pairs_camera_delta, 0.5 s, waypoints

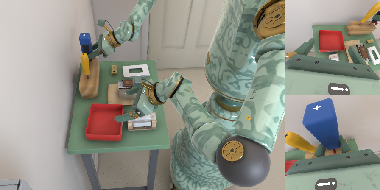R -237 -177 1017, -87 39 31, -8 -73 68, 42. L -61 33 796, -76 26 60, 26 -72 64, 110. Base. Camera 769, 2 -67 -74

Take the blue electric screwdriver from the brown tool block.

R: position x=+1 y=-12 z=-13 rotation rx=-0.1 ry=-0.1 rz=+0.1 grip=-11 | L: position x=+0 y=+0 z=+0 | base forward=+0 left=+0 turn_left=+0.0
